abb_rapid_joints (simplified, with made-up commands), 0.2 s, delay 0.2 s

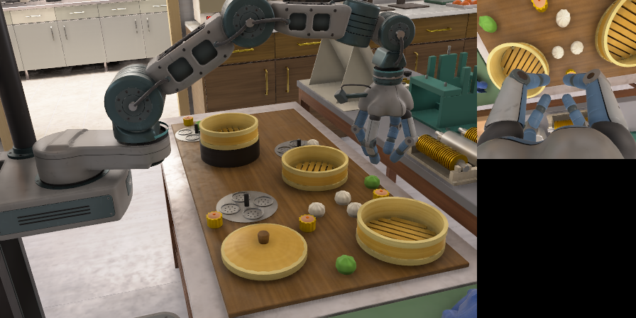R joints 18 -9 51 54 0 74 -43, 725 -132 881, 0 0 -100, 83 56 0, 40, tips 0 -30 157, 30 0 157, 0 29 157, -29 0 157. Torso joints 538. Base. Camera 215 -960 1306, 20 89 -42, 97 -24 -5
MoveAbsJ [18.3,-9.3,51.4,54.2,-0.1,74.2,-43.0], v10, fine, tool0;
g_MoveTo 40.0;
Set_thumb [0.0,-29.6,157.3];
Set_index [29.8,0.0,157.4];
Set_middle [0.0,29.4,157.4];
Set_ring [-29.3,0.0,157.1];
Set_torso [538.1];
Set_base [0.0,0.0,0.0];

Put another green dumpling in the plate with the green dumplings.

MoveAbsJ [25.5,-12.2,43.6,73.2,0.0,63.1,-53.8], v400, fine, tool0;
g_MoveTo 45.2;
Set_thumb [0.0,-31.6,157.3];
Set_index [31.7,0.0,157.4];
Set_middle [0.0,32.4,157.4];
Set_ring [-32.3,0.0,157.1];
Set_base [0.1,0.0,0.1];
